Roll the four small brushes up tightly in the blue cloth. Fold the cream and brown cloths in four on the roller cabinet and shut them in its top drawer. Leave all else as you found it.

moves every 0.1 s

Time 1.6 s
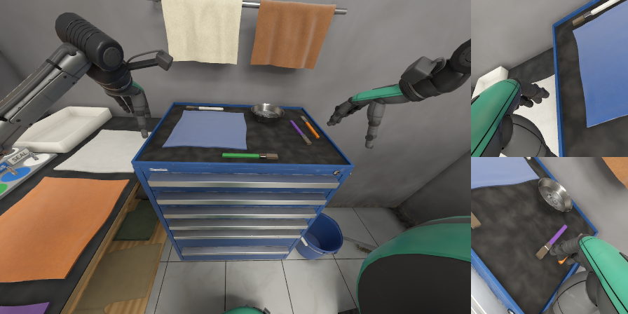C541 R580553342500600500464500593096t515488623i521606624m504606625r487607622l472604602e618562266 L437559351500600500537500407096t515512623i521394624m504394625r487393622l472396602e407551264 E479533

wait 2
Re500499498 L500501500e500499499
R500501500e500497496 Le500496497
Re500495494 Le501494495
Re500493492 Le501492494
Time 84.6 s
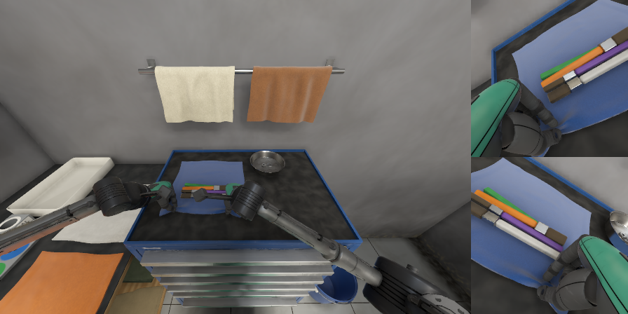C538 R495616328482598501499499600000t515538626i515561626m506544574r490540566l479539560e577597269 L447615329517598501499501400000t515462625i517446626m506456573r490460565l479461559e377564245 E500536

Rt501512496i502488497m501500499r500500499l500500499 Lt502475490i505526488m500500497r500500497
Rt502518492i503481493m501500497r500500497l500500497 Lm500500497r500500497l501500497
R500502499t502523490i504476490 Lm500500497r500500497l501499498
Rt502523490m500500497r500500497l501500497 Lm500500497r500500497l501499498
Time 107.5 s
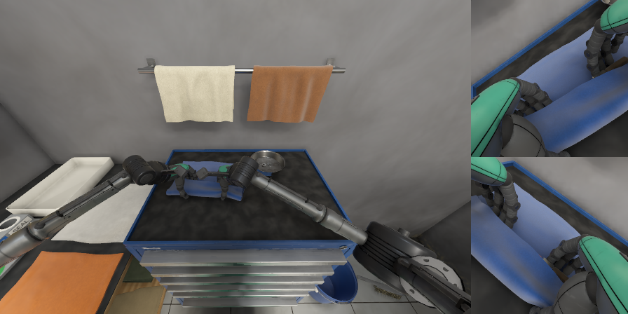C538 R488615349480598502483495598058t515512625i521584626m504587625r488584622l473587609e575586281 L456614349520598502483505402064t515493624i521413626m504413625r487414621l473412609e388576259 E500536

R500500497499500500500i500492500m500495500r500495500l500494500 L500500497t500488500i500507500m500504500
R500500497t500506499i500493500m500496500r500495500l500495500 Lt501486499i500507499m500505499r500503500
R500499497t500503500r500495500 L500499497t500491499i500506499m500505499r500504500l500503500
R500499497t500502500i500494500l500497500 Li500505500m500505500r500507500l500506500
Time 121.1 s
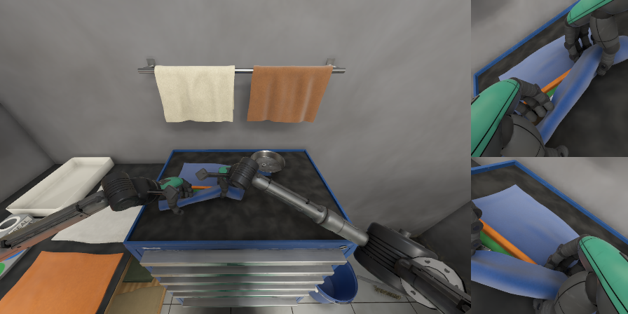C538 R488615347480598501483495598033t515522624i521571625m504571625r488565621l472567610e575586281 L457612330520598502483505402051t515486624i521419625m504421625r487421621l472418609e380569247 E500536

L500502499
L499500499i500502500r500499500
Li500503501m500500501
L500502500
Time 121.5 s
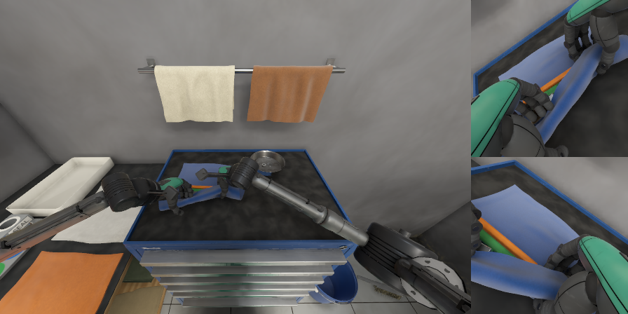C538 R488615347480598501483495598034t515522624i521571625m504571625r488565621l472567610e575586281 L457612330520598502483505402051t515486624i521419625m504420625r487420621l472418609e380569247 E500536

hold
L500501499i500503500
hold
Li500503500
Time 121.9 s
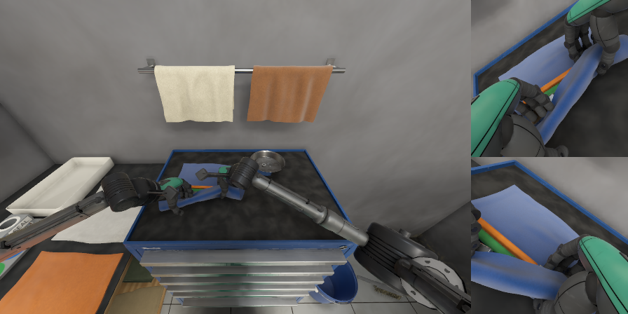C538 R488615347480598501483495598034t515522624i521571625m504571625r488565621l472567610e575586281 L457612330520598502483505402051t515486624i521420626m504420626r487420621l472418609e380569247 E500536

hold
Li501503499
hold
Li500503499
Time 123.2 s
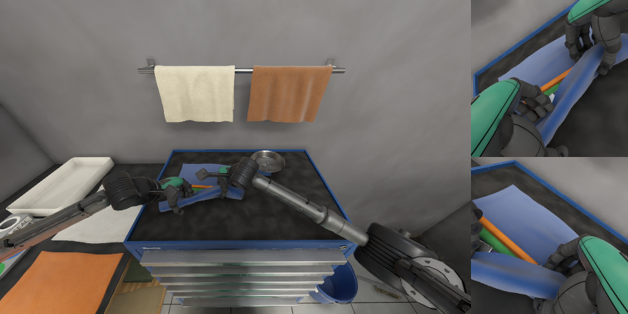C538 R488615347480598501483495598034t515522624i521571625m504571625r488565621l472567610e575586281 L457612331520598501483505402049t515486624i521422626m504420626r487420622l472418609e380569248 E500536

L500501504i500499500
L500501504i500499500r500499499
L500501504
L500500504
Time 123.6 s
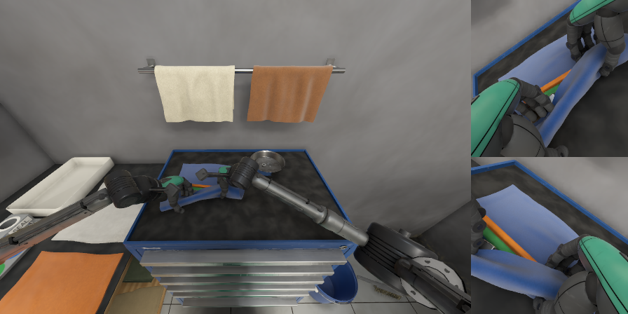C538 R488615347480598501483495598034t516522624i521572625m504571625r488565621l472567610e575586281 L457612332520598501483505402049t515486624i521422626m504421625r487420621l472418609e381570248 E500536

L500500504
L500501504i500498499
L500501503r500500501
L500501503
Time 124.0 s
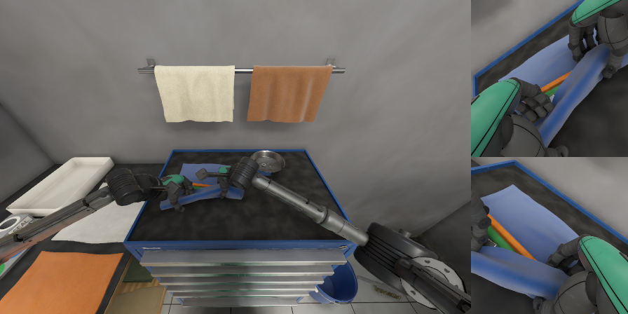C538 R488615347480598501483495598034t516522624i521572625m504571625r488565621l472567610e575586281 L457612334520598501483505402049t515486624i521422625m504421625r487420621l472418609e381571249 E500536

L500501503i500498500
L500501504
L500501504
L500501504i500498501m500499500
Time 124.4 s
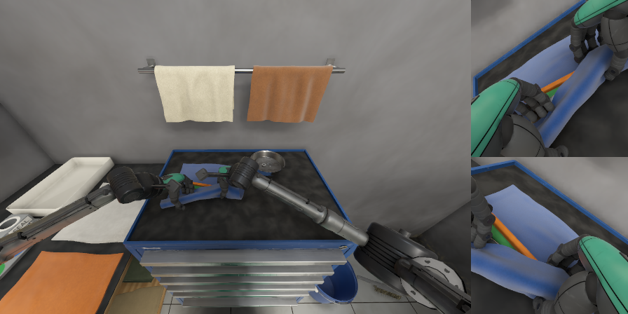C538 R488615347480598501483495598034t516522624i521573626m504571625r488565621l472567610e575586281 L457612335520598501483505402050t515486624i521421625m504421625r488420622l472418609e382571250 E500536

L500501504
L500501503
L500501503i499499500
L500502503
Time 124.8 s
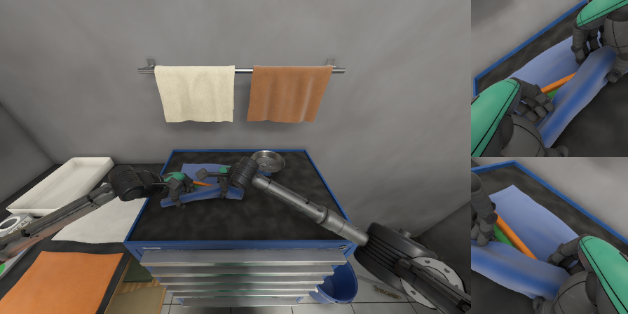C538 R488615347480598501483495598035t516522624i521573626m504571625r488565621l472567610e575586281 L457612336520598501483505402050t515486624i521421625m504421625r487420622l472418609e382572251 E500536

L500502504
L499501504
Rt499502500
hold
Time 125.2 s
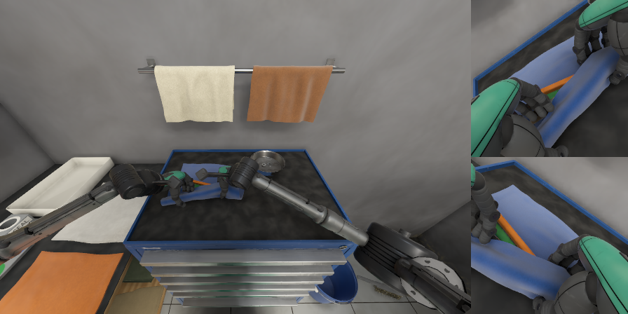C538 R488615347480598501483495598035t516522624i521574626m504571625r488565621l472567610e575586281 L457612337520598501483505402050t515486624i520421625m504421625r487420622l472418609e383572252 E500536

Lm500499499
Li500497500
Li501497501m500499500
Lm500500501
hold
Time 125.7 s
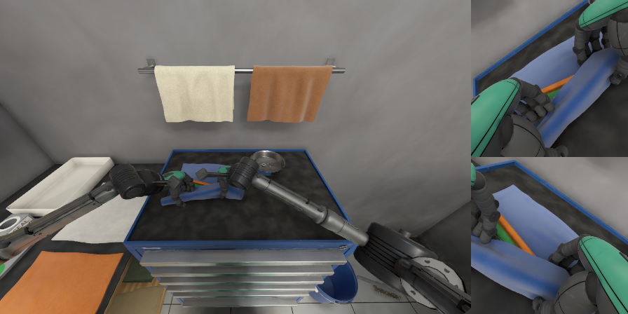C538 R488615347480598501483495598036t516521624i521574626m504571625r488565621l472567610e575586281 L457612337520598501483505402050t515486624i521422626m504420625r487420622l472418609e383572252 E500536

Lm500501500
hold
Li500496500
hold
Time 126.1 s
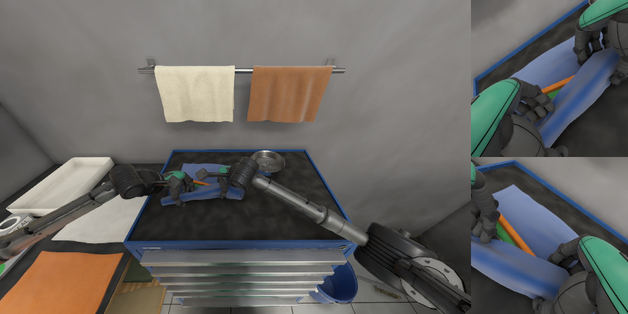C538 R488615347480598501483495598036t516521624i521574626m504571625r488565621l472567610e575586281 L457612337520598502483505402050t515486624i521421626m504421625r487420622l472418609e383572252 E500536

hold
hold
hold
hold
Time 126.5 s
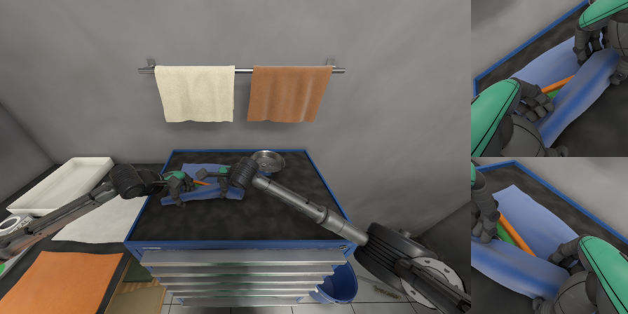C538 R488615347480598501483495598036t516521624i521574626m504571625r488565621l472567610e575586281 L457612337520598502483505402050t515486624i521421626m504421625r487420622l472418609e383572252 E500536

hold
hold
Li499497499
hold
hold
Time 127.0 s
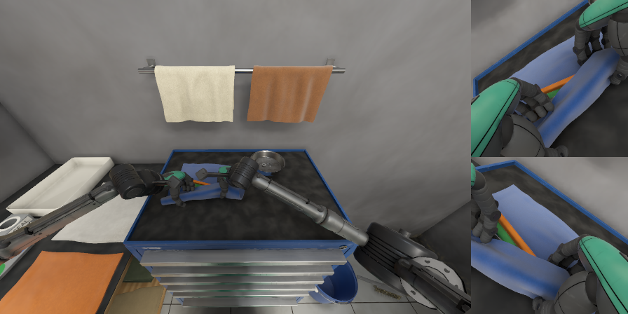C538 R488615347480598501483495598036t516521624i521574626m504571625r488565621l472567610e575586281 L457612337520598501483505402050t515486624i521420625m504421625r487420622l472418609e383572252 E500536

hold
hold
Li500498501
hold
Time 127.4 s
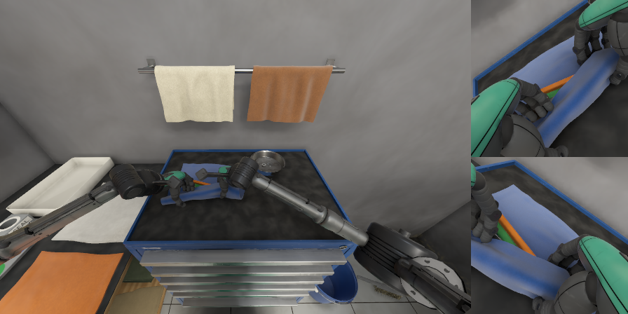C538 R488615347480598501483495598036t516521624i521574626m504571625r488565621l472567610e575586281 L457612337520598501483505402050t515486624i521420625m504421625r487420622l472418609e383572252 E500536

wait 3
Li501498500
hold
L500500500500500500500
L500499499i500498501
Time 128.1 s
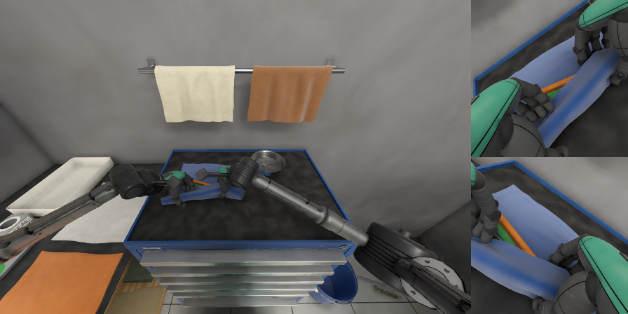C538 R488615347480598501483495598036t516521624i521573626m504571625r488565621l472567610e575586281 L457612337521598502483505402050t515486624i521420625m504421625r487420622l472418609e383572252 E500536

L499498498
L499498497
L499499495
L500500494i500500499
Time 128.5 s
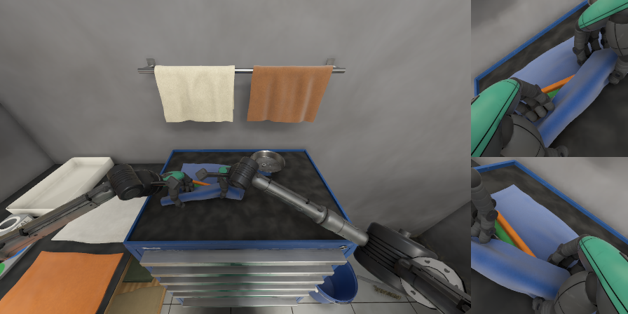C538 R488615347480598501483496598035t516522624i521573626m504571625r488565621l472567610e575586281 L456611336521598502483505402051t515486624i521419626m504421625r487420622l472418609e382571251 E500536

L500501493
L500501493i500501499
L500501494
L500502496i500501500
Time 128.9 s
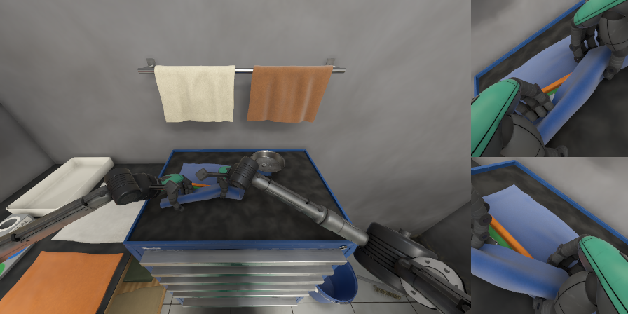C538 R488615347480598501483496598034t516522624i521571625m504571625r488565621l472567610e575586281 L456612333520598502483505402051t515486624i521420625m504421625r487420622l472418609e381570249 E500536

L500505497
L500506498i499501501
L500506498
L500504499
